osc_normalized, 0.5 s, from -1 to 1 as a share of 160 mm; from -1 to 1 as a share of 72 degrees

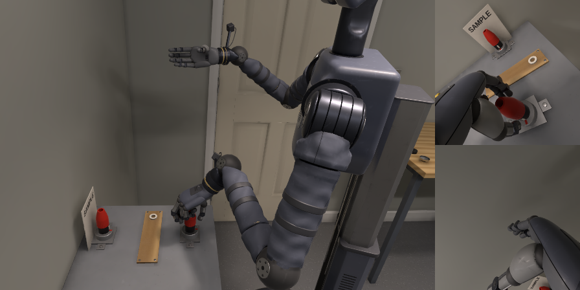R 542 -177 517, 27 95 17, 95 -23 -20, 96, tips 15 -12 123, 21 106 124, 4 106 125, -13 107 122, -28 104 102. L 397 129 76, 0 -1 -100, -91 -43 0, 45, tips 15 -17 125, 23 -76 125, 6 -76 125, -10 -40 66, -22 -39 60. Base. Camera 144 831 741, 22 -85 -47, -96 -28 6

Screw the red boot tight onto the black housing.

[0.000, 0.000, 0.000, 0.000, 0.000, 0.000, -1.00, 0.000, 0.000, 0.000, 0.000, 0.000, 0.000, 0.000, 0.000, 0.000, 0.000, 0.000, 0.000, 0.000, 0.000, 0.000, -0.002, -0.003, 0.001, 0.000, -0.003, 0.435, 0.07, 0.000, 0.000, 0.000, 0.000, 0.000, 0.000, 0.000, 0.000, 0.000, 0.000, 0.000, 0.000, 0.000, 0.000, 0.000, 0.000, 0.000, 0.000]
